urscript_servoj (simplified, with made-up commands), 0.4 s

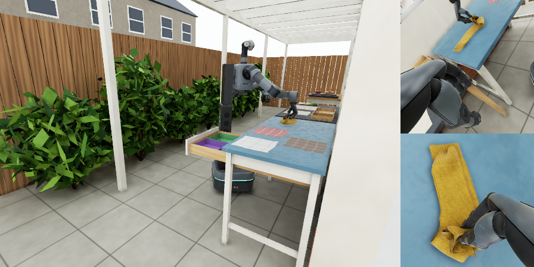R joints 31 52 -52 105 53 -81 49, 484 -198 864, -55 -2 -83, 83 3 -55, 0, tips 15 36 125, 24 51 125, 6 53 126, -13 47 121. L joints -8 30 16 120 68 -97 -54, 416 338 944, -2 -1 -100, -43 90 0, 52, tips 17 -13 124, 27 -81 125, 6 -81 124, -16 -81 121. Torso joints 743. Base. Camera -473 -2201 1297, 4 96 -29, 100 -4 1
right: servoj([0.5373, 0.9028, -0.9013, 1.8309, 0.9318, -1.4193, 0.8608])
right: rq_move(255)
right: set_thumb([0.015, 0.036, 0.125])
right: set_index([0.024, 0.051, 0.125])
right: set_middle([0.006, 0.053, 0.126])
right: set_ring([-0.013, 0.047, 0.121])
left: servoj([-0.1385, 0.5207, 0.2821, 2.0963, 1.1909, -1.6980, -0.9368])
left: rq_move(117)
left: set_thumb([0.017, -0.013, 0.124])
left: set_index([0.027, -0.081, 0.125])
left: set_middle([0.006, -0.081, 0.124])
left: set_ring([-0.016, -0.081, 0.121])
set_torso([0.743])
set_base([0.000, 0.000, 0.0000])

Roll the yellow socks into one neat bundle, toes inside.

right: servoj([0.6240, 0.7894, -0.9337, 1.5984, 1.0267, -1.4563, 0.7592])
right: set_thumb([0.017, 0.035, 0.123])
right: set_index([0.025, 0.062, 0.126])
right: set_middle([0.006, 0.064, 0.126])
right: set_ring([-0.014, 0.064, 0.122])
left: servoj([-0.1406, 0.5201, 0.2831, 2.0994, 1.1916, -1.6984, -0.9363])
left: set_index([0.026, -0.081, 0.125])
set_base([0.000, 0.000, -0.0003])
